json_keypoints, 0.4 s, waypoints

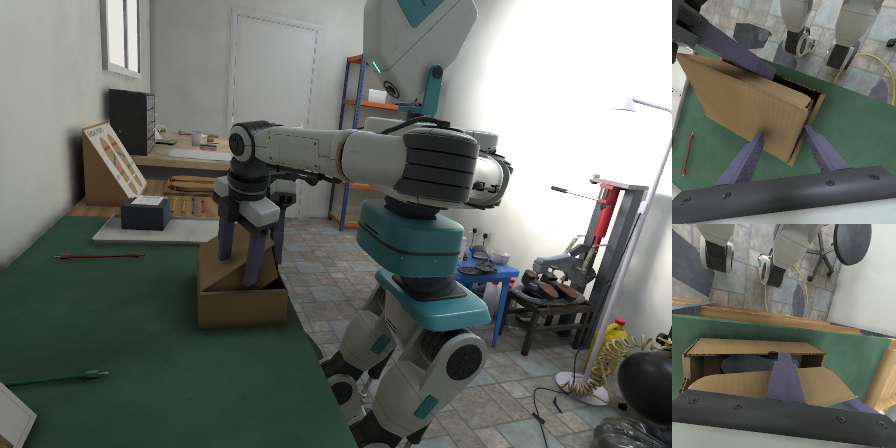R 374 32 96, 5 41 -91, -4 91 41, 0. L 465 117 117, 2 -31 -95, -52 81 -28, 73. Base. Camera 539 824 422, -34 -90 -27, -94 31 12
{"right": {"points": [367.8, -17.2, 205.3, 374.7, 22.7, 91.9, 373.8, 41.0, 100.0]}, "left": {"points": [462.0, 154.1, 231.1, 440.9, 155.1, 104.0, 489.1, 79.3, 129.8]}, "base": [0.0, 0.0, 0.000]}

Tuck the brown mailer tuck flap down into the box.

{"right": {"points": [359.4, -18.3, 207.4, 366.9, 21.9, 94.1, 366.1, 40.2, 102.3]}, "left": {"points": [453.7, 122.4, 222.2, 430.7, 155.1, 100.0, 477.8, 75.8, 104.8]}, "base": [0.0, -0.1, 0.000]}
